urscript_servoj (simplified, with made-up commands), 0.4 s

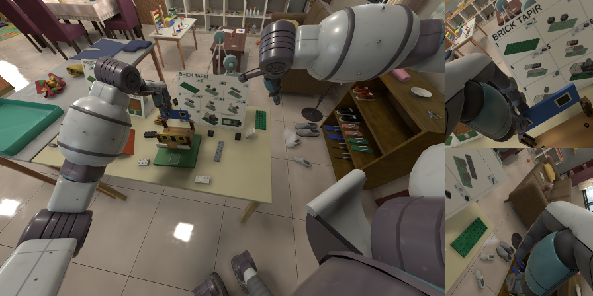R joints 132 81 -110 134 50 -105 75, 519 -476 284, -25 -35 -91, 82 -57 0, 14, tips 22 34 153, 23 82 155, 9 54 92. L joints 73 14 -42 99 36 -85 15, 770 -77 207, 3 -2 -100, -81 59 -3, 0, tips 21 -49 153, 33 -69 154, 9 -68 154. Torso joints 463. Base. Head -30 55. Camera 188 -36 651, 50 -29 -82, -50 -87 0
right: servoj([2.3119, 1.4106, -1.9276, 2.3436, 0.8807, -1.8384, 1.3152])
right: rq_move(225)
right: set_thumb([0.022, 0.034, 0.153])
right: set_index([0.023, 0.082, 0.155])
right: set_middle([0.009, 0.054, 0.092])
left: servoj([1.2724, 0.2530, -0.7373, 1.7247, 0.6336, -1.4794, 0.2609])
left: rq_move(255)
left: set_thumb([0.021, -0.049, 0.153])
left: set_index([0.033, -0.069, 0.154])
left: set_middle([0.009, -0.068, 0.154])
set_torso([0.463])
set_base([0.000, 0.000, 0.0000])
set_head([-0.5246, 0.9589])

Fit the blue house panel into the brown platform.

right: set_middle([0.009, 0.054, 0.093])
left: servoj([1.2610, 0.2537, -0.7418, 1.7220, 0.6263, -1.4658, 0.2595])
left: set_thumb([0.023, -0.065, 0.147])
left: set_index([0.032, -0.061, 0.151])
left: set_middle([0.008, -0.060, 0.151])
set_base([0.000, 0.000, -0.0001])
